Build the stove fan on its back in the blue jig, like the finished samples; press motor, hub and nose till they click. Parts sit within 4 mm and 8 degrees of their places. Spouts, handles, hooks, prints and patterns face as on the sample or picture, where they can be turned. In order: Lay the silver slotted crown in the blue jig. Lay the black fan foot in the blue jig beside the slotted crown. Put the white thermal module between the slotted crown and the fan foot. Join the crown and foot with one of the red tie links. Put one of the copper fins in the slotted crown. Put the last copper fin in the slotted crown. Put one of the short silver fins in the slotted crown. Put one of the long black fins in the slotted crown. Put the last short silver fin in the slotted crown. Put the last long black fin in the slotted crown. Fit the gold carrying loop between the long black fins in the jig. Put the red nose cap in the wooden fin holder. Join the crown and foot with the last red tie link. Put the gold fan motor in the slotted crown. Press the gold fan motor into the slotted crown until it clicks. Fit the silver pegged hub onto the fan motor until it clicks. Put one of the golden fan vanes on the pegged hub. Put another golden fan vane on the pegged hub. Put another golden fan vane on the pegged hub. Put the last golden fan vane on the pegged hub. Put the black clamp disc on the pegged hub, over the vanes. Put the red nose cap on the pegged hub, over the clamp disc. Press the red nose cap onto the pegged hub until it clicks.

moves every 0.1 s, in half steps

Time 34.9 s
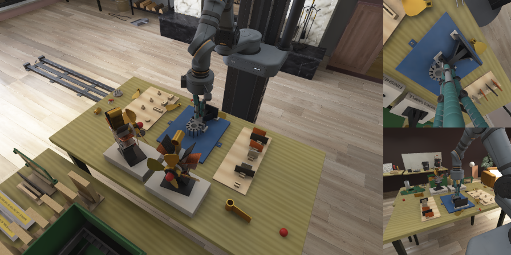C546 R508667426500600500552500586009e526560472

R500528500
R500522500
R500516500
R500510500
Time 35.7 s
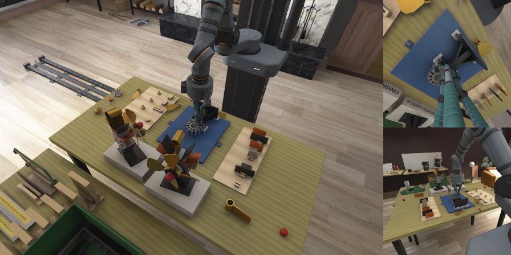C546 R508672426500600500552500586010e525562470

hold
hold
hold
hold
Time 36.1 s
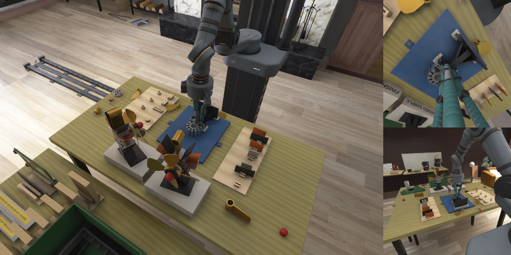C546 R508672426500600500552500586016e525562470

R500472500
R498444506497502498500
R494434533489516492500
R490442564483530486500
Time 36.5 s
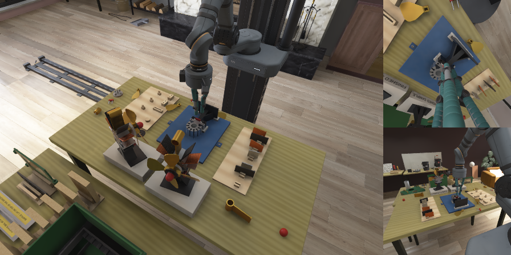C546 R507661431504600494558503581017e526557478

R484460579481538479500
R485482585480540473520
R484494586481542472500
R484496586482540470500
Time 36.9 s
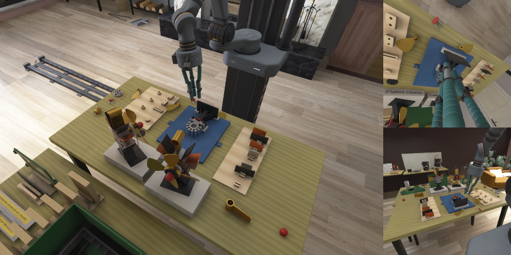C546 R503657449517595475581501559025e522551502

R484496586484540467500
R485496585487538466500
R486502583488536465500
R487512581488536465500
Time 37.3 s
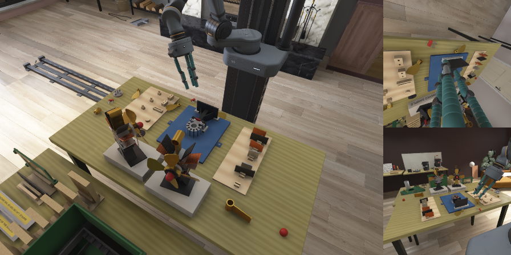C546 R500657468531585458593484534037e515551519

R488530572490532466500
R494550557492526470500
R500570527497514481500
R505578503500506493500
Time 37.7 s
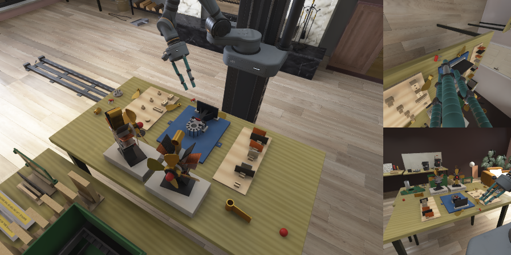C546 R499669478538576448592468521037e498558525

R507572490
R507556493
R504530498
R500510500
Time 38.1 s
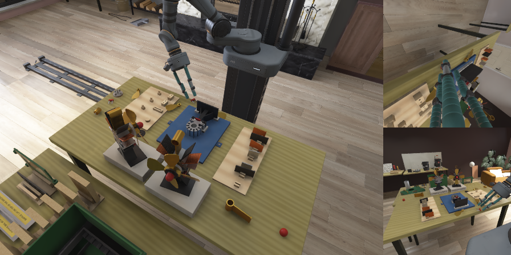C546 R501679477538576448592468520037e488565520

hold
hold
R509514491
R515526486500502500500
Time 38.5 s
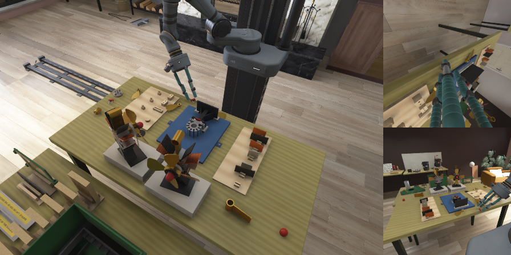C546 R502681475538577448593468520037e487566519

R511520488
hold
hold
R505506496501498498480
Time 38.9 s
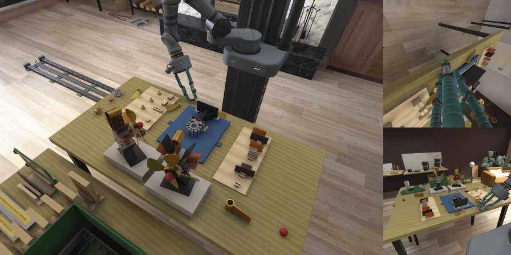C546 R502682475536577447593469519037e486567518

hold
hold
hold
hold
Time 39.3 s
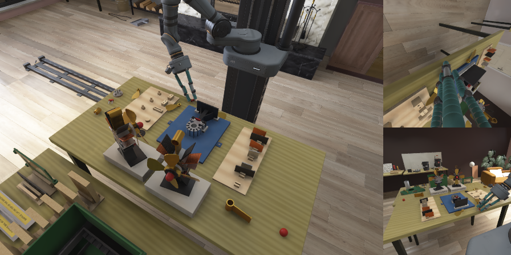C546 R502682475536577448593469519028e486567517

R506504499
hold
hold
R506476499
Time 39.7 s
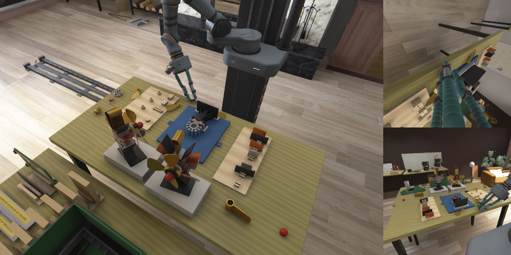C546 R502682475537577448593468519028e486567517

R506446499
R503424500
R501416498502500501500
R504422483508498510500e598448520
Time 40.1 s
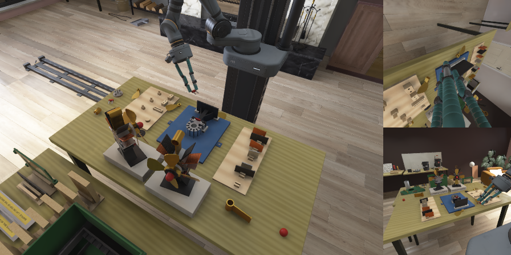C546 R503665474535579449594470518028e500557522

R510436468515496520500
R515456457519494528500
R516474450523492533500
R514486449525492534500
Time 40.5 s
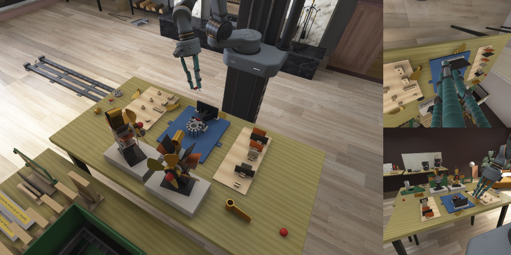C546 R506657464519591464597488520028e523549520

R512494448525494534500
R512498448526494533500
R512498448528494534500
R514500449528494534500
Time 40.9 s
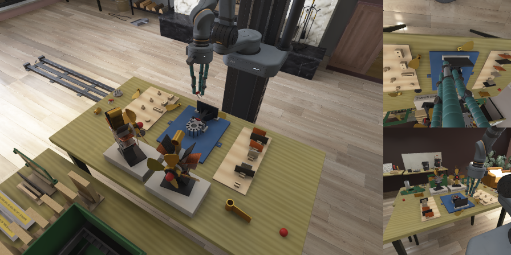C546 R509656453496599483596508526028e535548508

R516500450528494534500
R513498450528494534500
R511498449529494532500
R513498450531494532500
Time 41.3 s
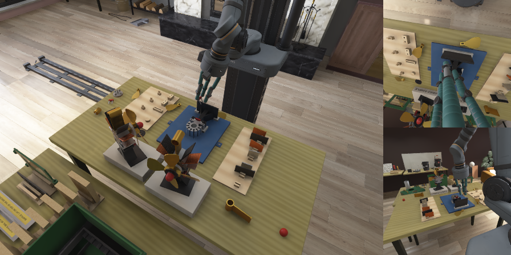C546 R512655441473596504591524534028e544549488

R513498450530494533500
R513500450530494533500
R514502452531494532500
R514506452531494529500
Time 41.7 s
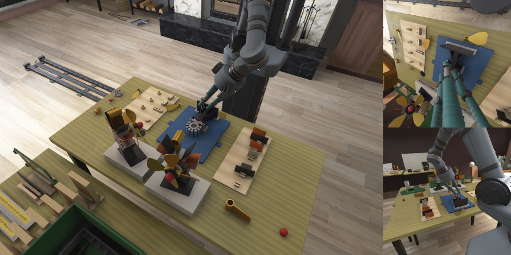C546 R515655430451584523582535546028e554557463

R516512450531494529500
R514524452532494527500
R514536456529496525500
R508546471519496518500
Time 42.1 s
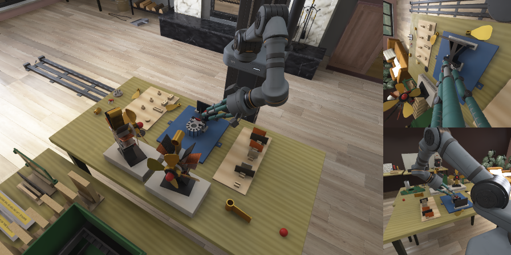C546 R518662420436566539573538556028e564574440

R504550488509498509500
R498532499
hold
hold
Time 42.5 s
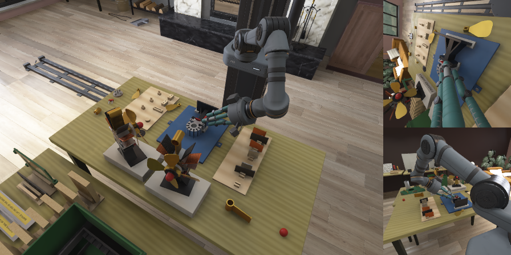C546 R518667419434564540572538557028e566581435

hold
R499504502501500508500
R498506503503500517500
R500508503503498517500
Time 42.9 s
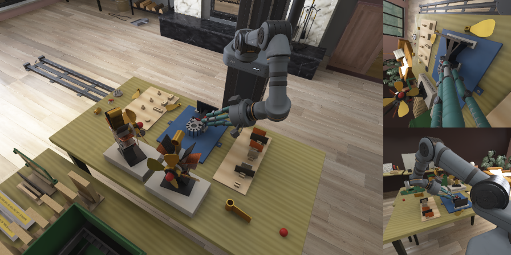C546 R518668420430558541569543558028e568584433

R500506503502500514500
R499508502501500508500
R497510500
hold
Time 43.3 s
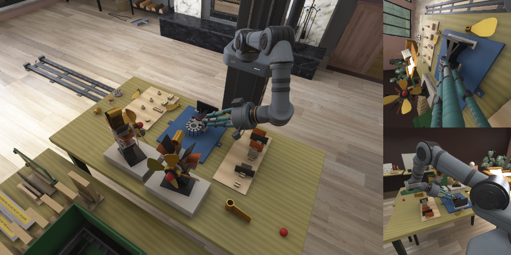C546 R518669420426553541566547559028e570587431

hold
R497506500
R496504499
R494504501500502497500
R492504501
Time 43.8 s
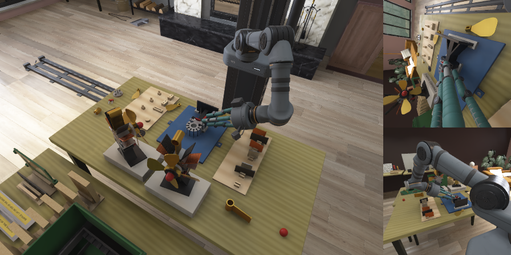C546 R518669420426554541567546558028e570587431

hold
R494506501
hold
R497508500
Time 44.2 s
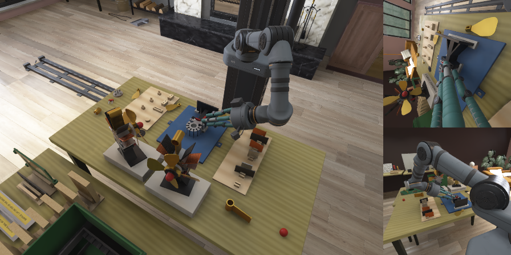C546 R518668420427554542567547558028e570587431

hold
hold
R497506500
R496504502
hold
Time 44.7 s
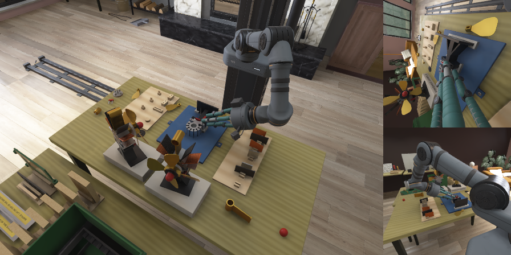C546 R518668420426554541567547558028e570587431

R495504504
hold
R494504501
R497504498501500498500
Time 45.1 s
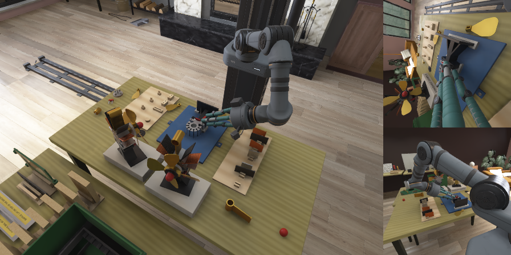C546 R517668420427554542567546558028e570587431

R498504496
R501504498
R503504500
R502504501
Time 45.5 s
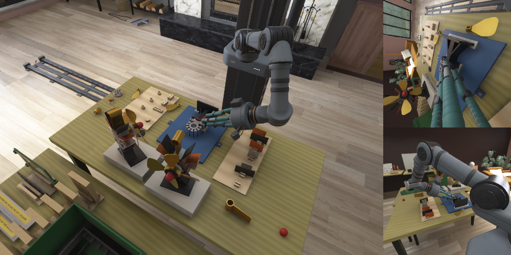C546 R518668420426553541567546558028e570587431

R500504503
hold
R499504502
R498506499
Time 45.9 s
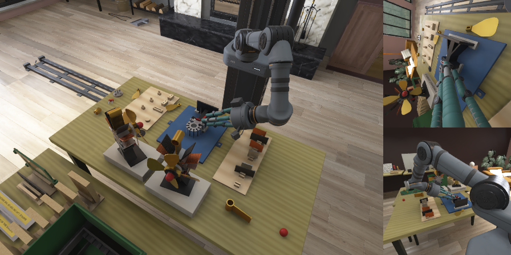C546 R518668420426553541566546559028e570587431

hold
hold
hold
R500504500500498497500
R501504498
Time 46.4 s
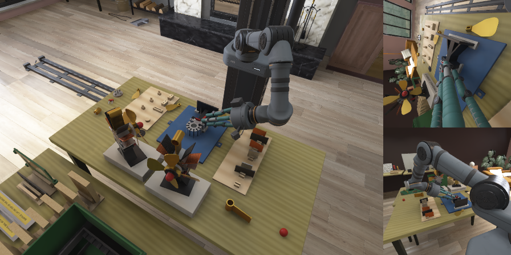C546 R518668420426553541566546559028e570587431

R504504498
R503504500
R500504503
hold
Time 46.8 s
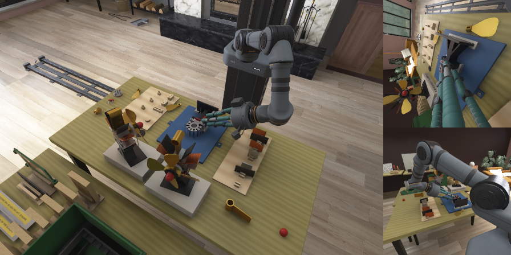C546 R518668420426553540566547559028e570587431

R498504503
R494504501
R494504498
R498504496
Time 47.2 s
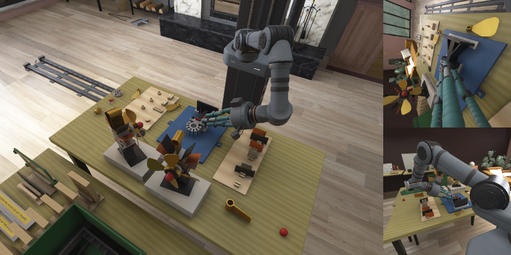C546 R517668420426554541566546559028e570587431

R501504496
R501504498
hold
R500506500
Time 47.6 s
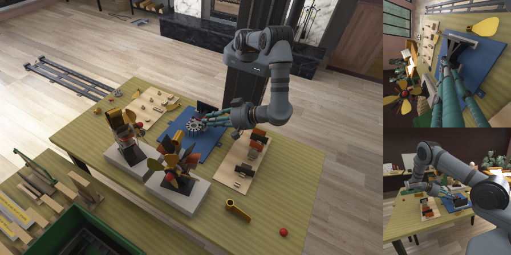C546 R517668420426553541566546559028e570587431

hold
hold
R500500500
R500494500
R500492500
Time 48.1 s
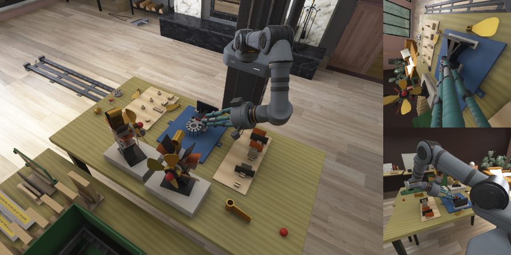C546 R517668420426554541566546559028e570586432

hold
hold
hold
R500502500496500495500
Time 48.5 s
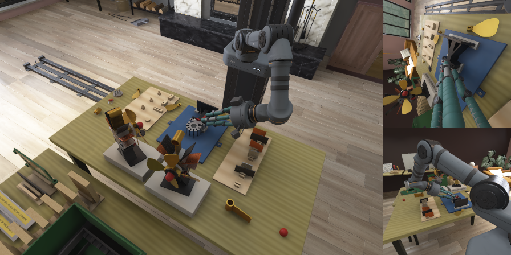C546 R518668420427555541567546559028e569586432

R502504501492498490500
R500504503492498490500
R500504500494500491500
R501506498496500495500
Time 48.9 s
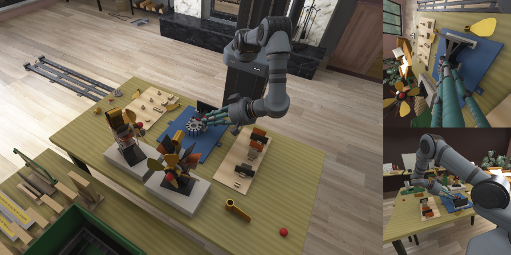C546 R518668420430561537569544557028e567581435

R501510498
hold
hold
hold
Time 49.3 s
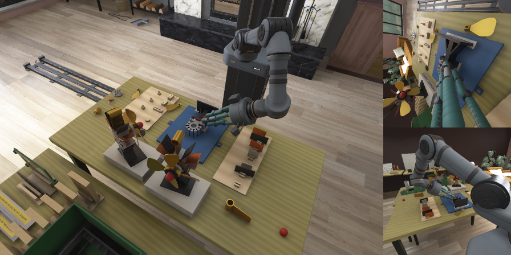C546 R518668420430561537569545557028e568582434

R498506499
R498504499
R500504497
R498504496
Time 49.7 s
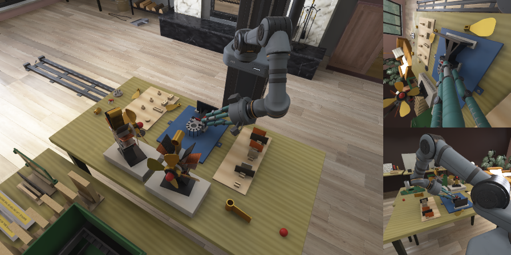C546 R518668420430561537569544557028e567581435

R499506494
hold
R500508497
hold
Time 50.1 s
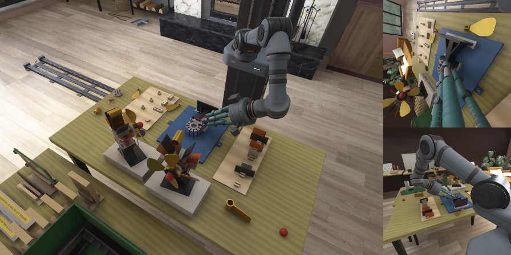C546 R518668420430561537569545557028e567582434

hold
R500506497
R500504497500498497500
R499504494
R499500494
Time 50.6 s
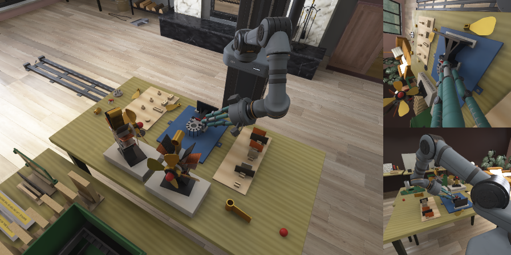C546 R518669420431562537569544557028e567582435

R501500498
R502500501
R500500503
R499500504
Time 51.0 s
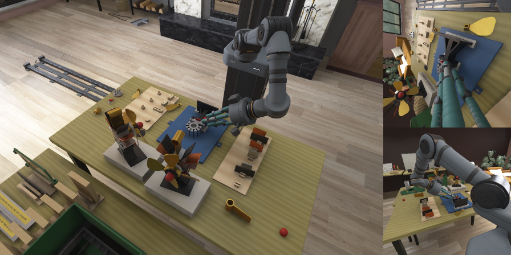C546 R518668420430562537569544557028e567581435

R498500503
R497500500
R497500498
R497500498
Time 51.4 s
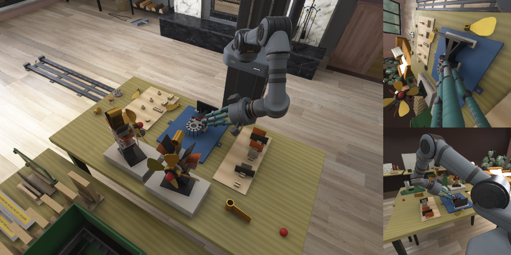C546 R517668420430562537569544557028e567581435

hold
R500502500
R502504501
hold
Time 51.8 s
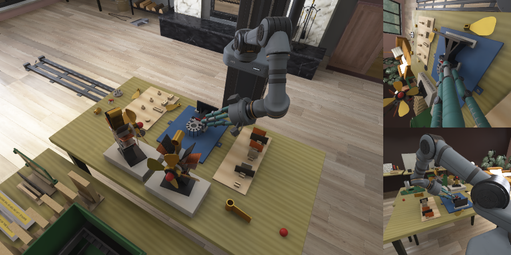C546 R518669420430562537569544557028e567582435

R500502500
hold
hold
R499506502493498493500
R498512503488496486500
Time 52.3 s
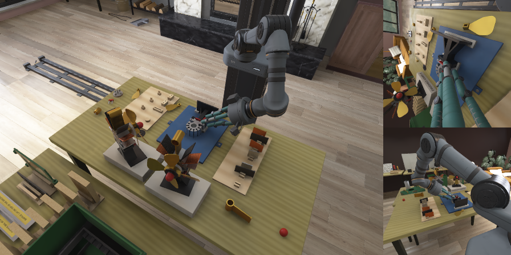C546 R518670420432565534570544557028e567580436

R498512503486496485500
R498512503490496486500
R499512502494498491500
R499510502
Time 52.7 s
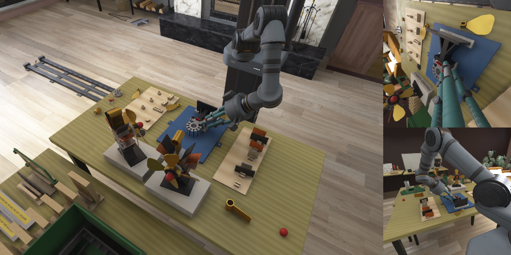C546 R517672420436572527572542556028e563575440

R499510502500500497500
R497506500
hold
hold
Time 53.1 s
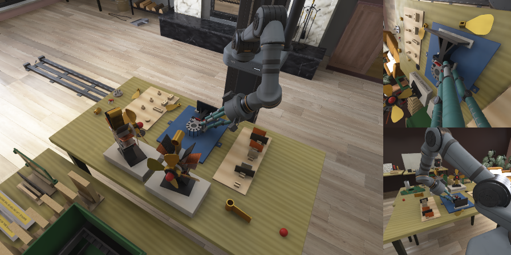C546 R517673420437573527572541556028e563575440

R497502500500500500512
hold
hold
hold
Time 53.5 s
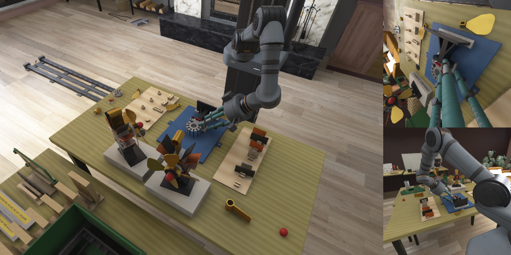C546 R517673421437573527572541556040e563575440

hold
hold
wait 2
R503472500498500499500
R512446501499498494500
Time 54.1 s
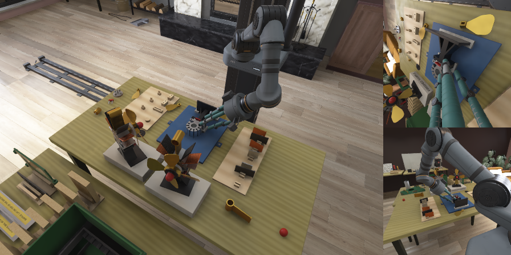C546 R517671420437573527572541556040e563574441

R543446498501490481500
R575462494500484468500
R592482491500480461500
R595496493499478460481
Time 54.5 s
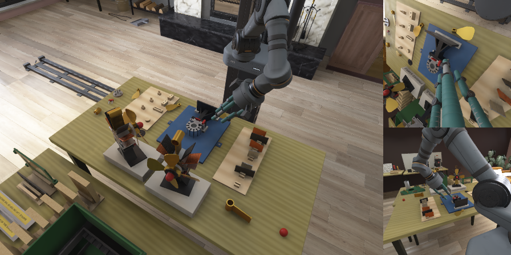C546 R531662419451585521573527564040e565564451

R596504492497476459500
R596506492496476461500
R596508492493476461500
R597510490493476461500
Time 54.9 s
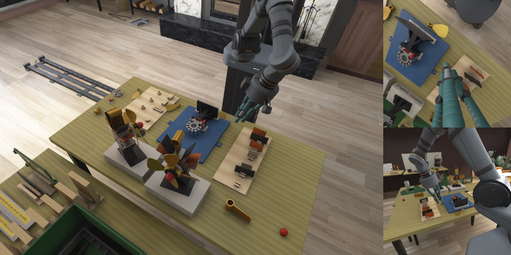C546 R552663417474596510565509576021e566558459

R595516491490476461500
R586524492491476464500
R562534495491482474500
R537540496494490484500
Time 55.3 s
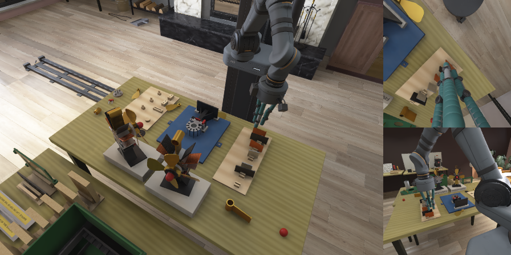C546 R570667416497600501552501585021e566557461

R516528499
hold
R500502500
hold
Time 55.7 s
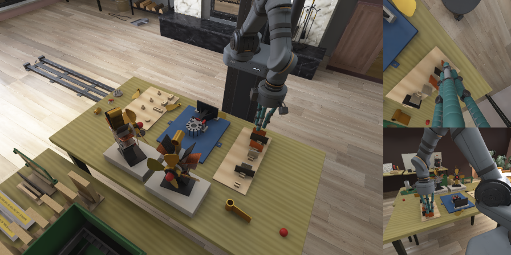C546 R572671415500600500551500586021e565558460

hold
R500500500
R499506502
R496518502
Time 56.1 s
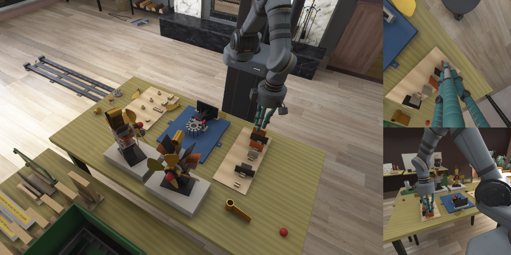C546 R572672416500600500551500586021e565558459

R496528502501502498500
R499530502
R499524502
hold
